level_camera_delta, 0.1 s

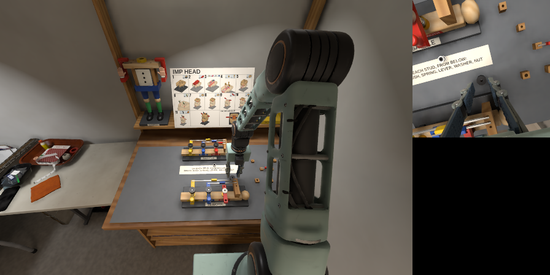R 134 659 449, 0 100 -1, 100 0 3, 37. Base. Camera 1587, 0 68 73, 100 0 0

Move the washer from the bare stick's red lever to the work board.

R493458486500500500494 B500500500
